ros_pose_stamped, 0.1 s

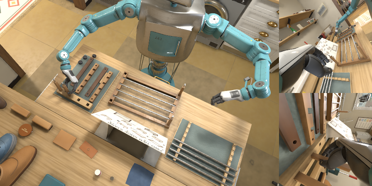R 545 -526 84, 76 -20 -62, 25 97 0, 11, tips 15 33 124, 21 59 125, 4 59 125. L 490 340 282, 10 -28 -95, -33 90 -30, 19, tips 15 -30 124, 21 -64 125, 4 -64 125. Base. Camera 1009 -17 1271, -43 -5 -90, -22 97 5
right_pose: {position: {x: 0.5453, y: -0.5261, z: 0.0835}, orientation: {x: 0.113, y: 0.892, z: -0.057, w: 0.435}}
right_gripper: {position: 0.0114}
right_thumb: {thumb_x: 0.0150, thumb_y: 0.0327, thumb_z: 0.1239}
right_index: {index_x: 0.0210, index_y: 0.0590, index_z: 0.1252}
right_middle: {middle_x: 0.0041, middle_y: 0.0592, middle_z: 0.1253}
left_pose: {position: {x: 0.4897, y: 0.3401, z: 0.2823}, orientation: {x: -0.173, y: 0.973, z: -0.150, w: 0.026}}
left_gripper: {position: 0.0193}
left_thumb: {thumb_x: 0.0146, thumb_y: -0.0299, thumb_z: 0.1240}
left_index: {index_x: 0.0210, index_y: -0.0643, index_z: 0.1251}
left_middle: {middle_x: 0.0043, middle_y: -0.0641, middle_z: 0.1253}
base: {forward: 0.0000, left: 0.0000, turn_left: 0.000}

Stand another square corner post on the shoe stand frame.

right_pose: {position: {x: 0.5453, y: -0.5261, z: 0.1095}, orientation: {x: 0.112, y: 0.892, z: -0.057, w: 0.434}}
right_gripper: {position: 0.0000}
right_thumb: {thumb_x: 0.0160, thumb_y: 0.0441, thumb_z: 0.1202}
right_index: {index_x: 0.0209, index_y: 0.0509, index_z: 0.1223}
right_middle: {middle_x: 0.0041, middle_y: 0.0542, middle_z: 0.1235}
left_pose: {position: {x: 0.4896, y: 0.3402, z: 0.2825}, orientation: {x: -0.173, y: 0.973, z: -0.150, w: 0.027}}
left_gripper: {position: 0.0195}
left_thumb: {thumb_x: 0.0147, thumb_y: -0.0291, thumb_z: 0.1241}
left_middle: {middle_x: 0.0043, middle_y: -0.0641, middle_z: 0.1252}
base: {forward: 0.0000, left: 0.0002, turn_left: 0.000}
